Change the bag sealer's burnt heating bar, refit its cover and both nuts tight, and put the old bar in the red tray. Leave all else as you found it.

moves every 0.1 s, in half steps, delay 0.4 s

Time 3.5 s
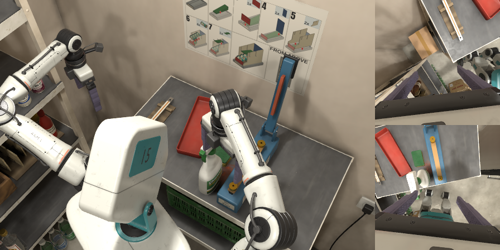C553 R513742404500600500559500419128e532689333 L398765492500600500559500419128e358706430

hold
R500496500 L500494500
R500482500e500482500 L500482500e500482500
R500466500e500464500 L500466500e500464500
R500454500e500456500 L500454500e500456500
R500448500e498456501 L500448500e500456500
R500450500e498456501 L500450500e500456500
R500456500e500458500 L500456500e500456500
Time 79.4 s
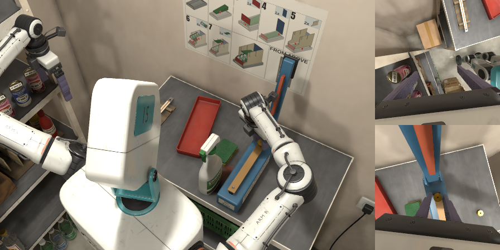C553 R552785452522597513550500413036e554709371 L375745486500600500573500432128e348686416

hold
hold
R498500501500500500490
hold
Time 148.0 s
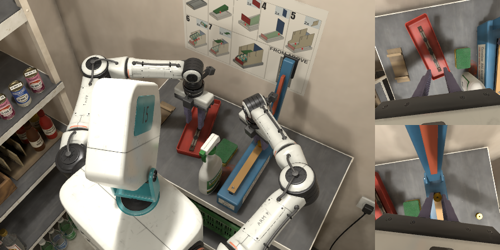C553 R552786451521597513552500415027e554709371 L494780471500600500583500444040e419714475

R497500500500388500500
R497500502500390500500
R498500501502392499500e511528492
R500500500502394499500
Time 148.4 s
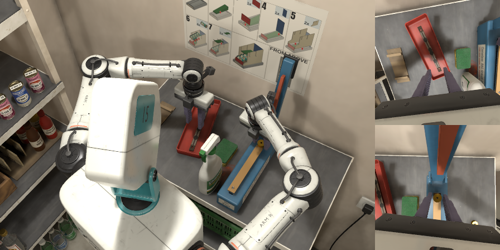C553 R552786452512597522588500452037e562711363 L494780471500600500583500444040e419715475

R499502498500398500482
R497502500500428500500
R500500500502468499500
R500500500500524497500e506488491
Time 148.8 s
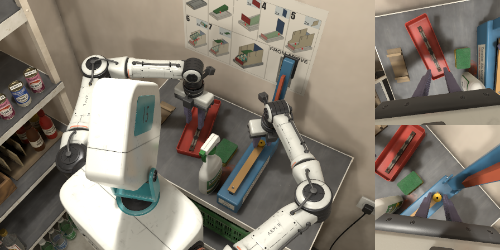C553 R552786452492597524595500532037e564717361 L494780471500600500583500444040e419714475

R503500500499574498500
R504500502500598500500e510470480
R504500502500606500500
R503500500500608500500
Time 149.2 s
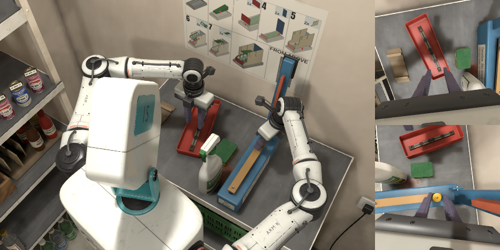C553 R552786452482597518573501568029e563720364 L494780471500600500583500444040e419714475

R503500500500610500500e480470520
R503500500500612500500
R503500500500616500500e459478542
R503500500500604500510
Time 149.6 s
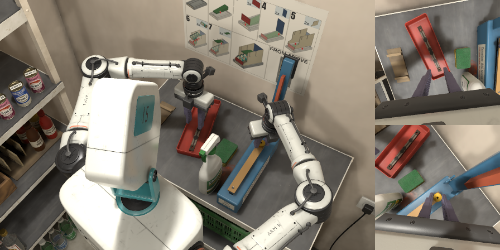C553 R552786451498597525600500509027e564715361 L494780471500600500583500444040e419714475

R501500502500564500509
R501500502500512500500
R500502500500448500500
R500502500501402502500e541506458
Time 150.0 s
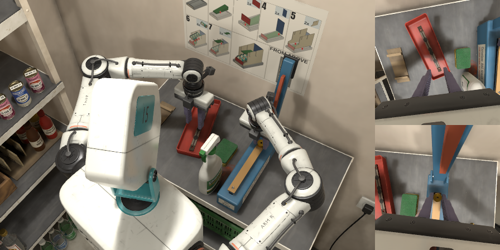C553 R552786451519597516565500424027e556709369 L494780471500600500583500444040e419714475

R500500500501386502500
R498498501500386500500
R498500501500390500500e522528476
R497500500500392500500
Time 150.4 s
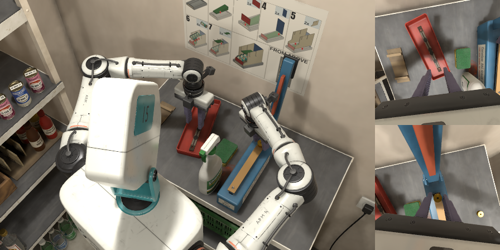C553 R552787452517597518572500431036e559710366 L494780471500600500583500444040e419715475

R497500500502394499500
R500500500502396499483e492526516
R500500500500422500500
R498500501500460500500
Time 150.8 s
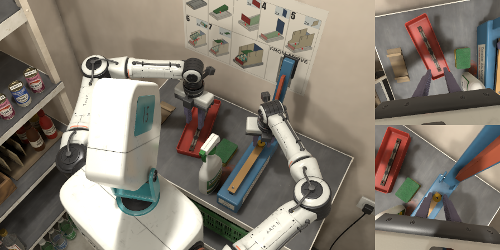C553 R552786452497597525600501508036e564716361 L494780471500600500583500444040e419715475

R500502500500512497500
R504500502500564497500e513482481
R504500502502594499500
R504500502502606499500e503464490
